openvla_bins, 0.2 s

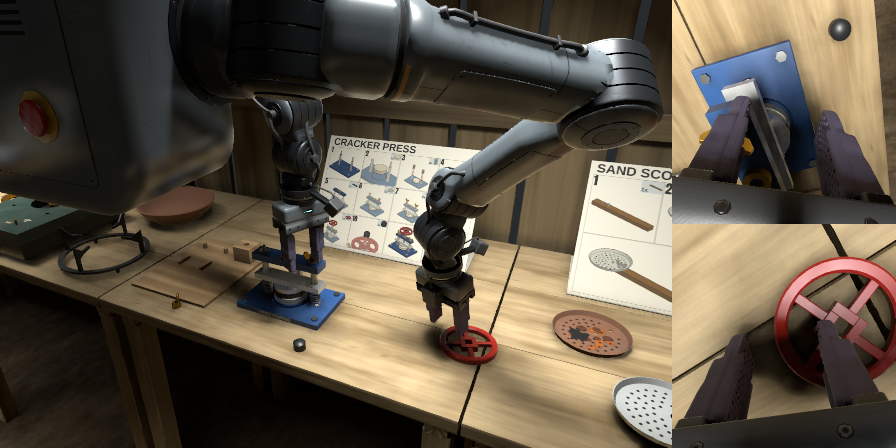R 216 185 920, 21 81 55, 66 30 -69, 50. L -63 67 924, 3 91 41, -81 26 -53, 51. Base. Camera 595, -2 -91 -42

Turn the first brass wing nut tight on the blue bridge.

128 128 128 128 128 128 135 113 125 136 128 117 123 137 128 128 128
